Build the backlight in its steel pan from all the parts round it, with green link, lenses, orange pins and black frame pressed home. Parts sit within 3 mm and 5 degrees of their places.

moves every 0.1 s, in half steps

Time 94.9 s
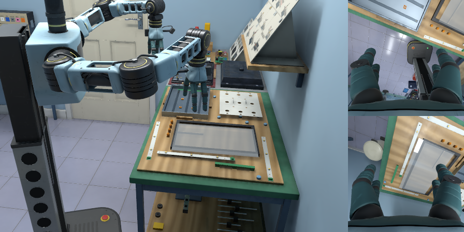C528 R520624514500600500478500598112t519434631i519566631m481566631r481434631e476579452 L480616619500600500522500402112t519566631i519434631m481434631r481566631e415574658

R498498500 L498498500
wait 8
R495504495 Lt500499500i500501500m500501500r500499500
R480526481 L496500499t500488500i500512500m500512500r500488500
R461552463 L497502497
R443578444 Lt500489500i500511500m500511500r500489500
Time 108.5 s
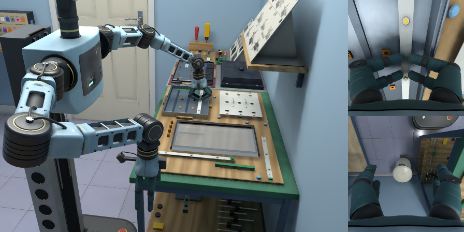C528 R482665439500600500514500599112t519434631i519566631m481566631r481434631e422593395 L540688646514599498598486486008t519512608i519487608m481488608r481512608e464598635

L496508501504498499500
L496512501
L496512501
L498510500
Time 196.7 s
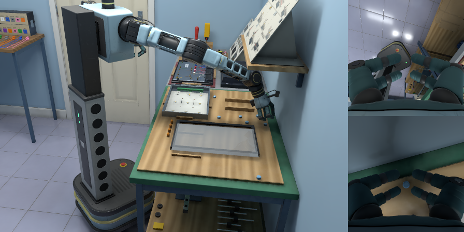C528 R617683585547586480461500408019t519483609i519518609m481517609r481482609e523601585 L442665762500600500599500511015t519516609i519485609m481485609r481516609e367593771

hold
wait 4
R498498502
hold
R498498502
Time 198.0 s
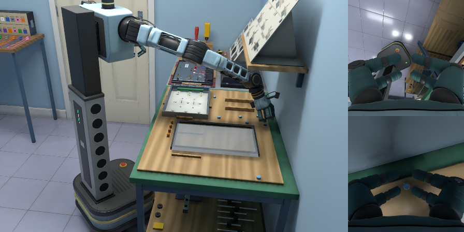C528 R617685585548586480461500408019t519483609i519518609m481517609r481482609e523603587 L442665762500600500599500511015t519516609i519485609m481485609r481516609e368593771

R497526497500498500500
R498518498
hold
R498502500500500500500
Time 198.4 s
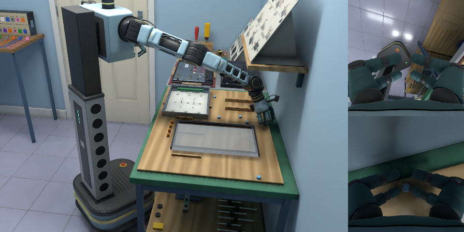C528 R618688584548586481462500407019t519483609i519518609m481517609r481482609e523606589 L442665762500600500599500511015t519516609i519485609m481485609r481516609e367593771

hold
hold
hold
R496500501t500505500i500495500m500495500r500505500
R498502502
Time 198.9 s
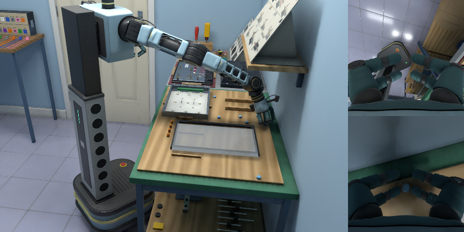C528 R618688584548586480462500408017t519483609i519517609m481517609r481483609e523606590 L442665762500600500599500511015t519516609i519485609m481485609r481516609e367593771

Rt500505500i500495500r500505500
Rt500505500i500495500m500495500r500505500
Rt500505500i500495500m500498500r500505500
Rt500505500i500495500m500501500r500499500
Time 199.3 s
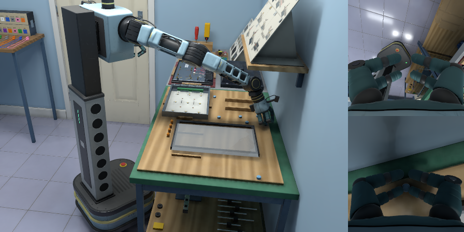C528 R618689585547586481462500408004t519490609i519511609m481512609r481488610e523606590 L442665762500600500599500511015t519516609i519485609m481485609r481516609e368593771

Rt500505500i500495500m500501500r500499499
Rt500504500i500495500
Rt500500499i500499499m500498499r500503499
R496498499i500499498m500497499r500504499
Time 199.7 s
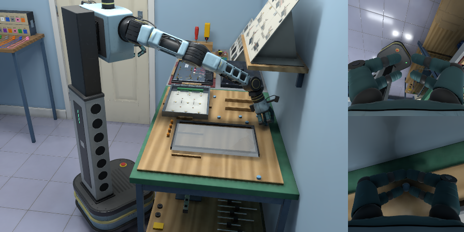C528 R618689585547586480462500408000t519494609i519507610m481513609r481487609e523606590 L442665762500600500599500511015t519516609i519485609m481485609r481516609e368593771

Rr500504499
Rt500502499i500497498m500495498r500505498
R498496500t500503499i500497498r500505498
R498492500i500496498m500495497r500505497
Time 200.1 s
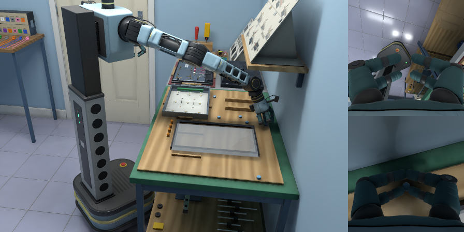C528 R617689584547586480462500408000t519494608i519507608m481512609r481489609e523606590 L442665762500600500599500511015t519516609i519485609m481485609r481516609e368593771

R498486500t500501500i500499500m500497499r500503499
R496478501i500499499m500497498r500503498
R493458505i500499499
R485438511500502500500
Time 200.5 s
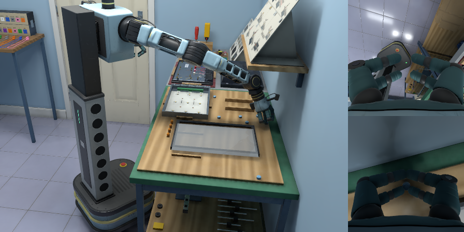C528 R617686585547586480462500408000t519494609i519507609m481512609r481489609e523604587 L442665762500600500599500511015t519516609i519485609m481485609r481516609e367593771

R461432538500508500500
R433442569502514502500e481444447
R409462595502518502500
R396482606502522502500
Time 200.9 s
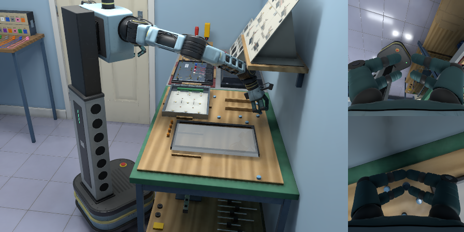C528 R609676594546586478456500410000t519494609i519507609m481512609r481489609e520595578 L442665762500600500599500511015t519516609i519485609m481485609r481516609e368593771

R391494611502522502500
R391498613502524502500
R391498613502522502500
R391498613500524502500
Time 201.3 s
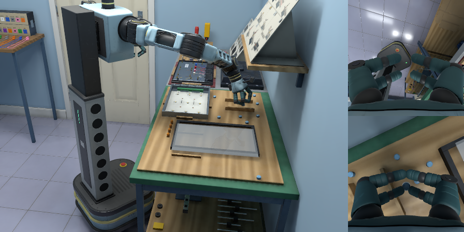C528 R591675612542586473445501417000t519494609i519507609m481512609r481489609e520594577 L442665762500600500599500511015t519516609i519485609m481485609r481516609e368593771

R390500615500522502500e524500546
R390500615500524502500
R391500613500522500500
R389500613500524500500
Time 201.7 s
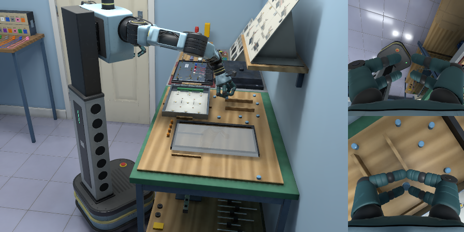C528 R573675631538586467435501424000t519494609i519507609m481512609r481489609e524594585 L442665762500600500599500511015t519516609i519485609m481485609r481516609e367593771

R389500613500522500500
R389502613500524502500
R394508609498522502500
R402518601498520502500
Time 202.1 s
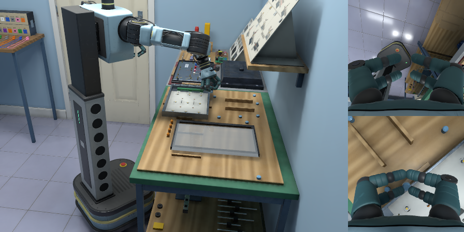C528 R555675649534586462425501434000t519494609i519507609m481512609r481489609e528597600 L442665762500600500599500511015t519516609i519485609m481485609r481516609e367593771

R426536576498514500500e503528589
R453548547500510500500e497528567
R477542520
hold
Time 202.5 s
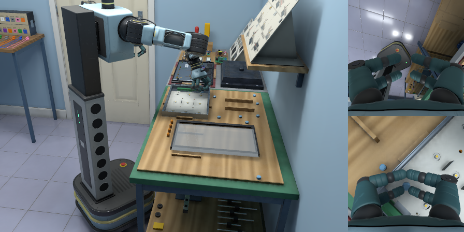C528 R545682660532585459421500439000t519494609i519507609m481512609r481489609e528602613 L442666762500600500599500511015t519516609i519485609m481485609r481516609e367593771

hold
R498500500
hold
hold
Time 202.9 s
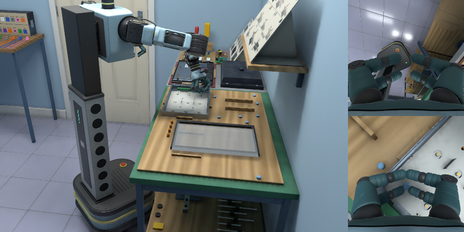C528 R544683660531586459421500439000t519494609i519507609m481512609r481489609e528602613 L442665762500600500599500511015t519516609i519485609m481485609r481516609e367593771

hold
hold
R498504498
R498506498
R498510498
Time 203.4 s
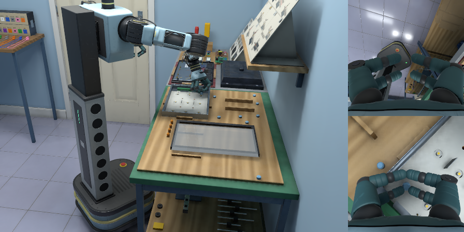C528 R544684660531586459421500439000t519494609i519507609m481512609r481489609e528603614 L442665762500600500599500511015t519516609i519485609m481485609r481516609e367593771

R500510498
R500510498
R498508498
R498506498
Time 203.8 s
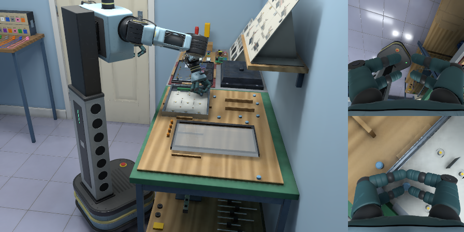C528 R544685660531586459421500439000t519494609i519507609m481512609r481489609e527603614 L442666762500600500599500511015t519516609i519485609m481485609r481516609e367593771

R498506498
hold
hold
hold
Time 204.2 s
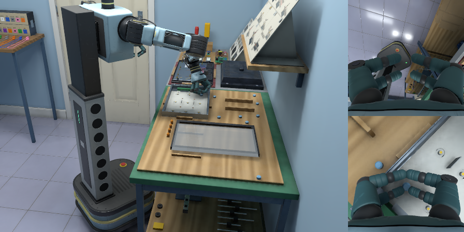C528 R544686660531586459421500439000t519494609i519507609m481512609r481489609e527604614 L441665762500600500599500511015t519516609i519485609m481485609r481516609e367593771

hold
R498512498
R498520498
R498528498m500497499
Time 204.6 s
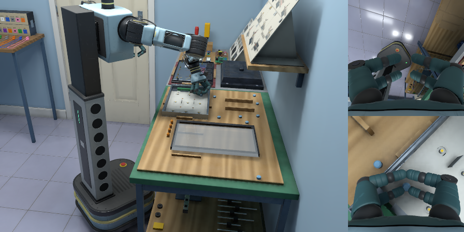C528 R544687660531586459421500439000t519494609i519507609m481512608r481489608e527604614 L441666762500600500599500511015t519516609i519485609m481485609r481516609e367593771

R500526498
R501524496
R501518496
R501506496
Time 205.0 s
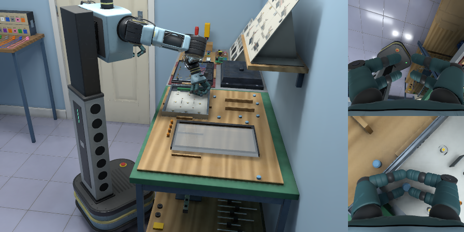C528 R544688660531586460421501439000t519494609i519507609m481512607r481489607e527605615 L441665762500600500599500511015t519516609i519485609m481485609r481516609e368593771

R501492496
R501490496
hold
hold
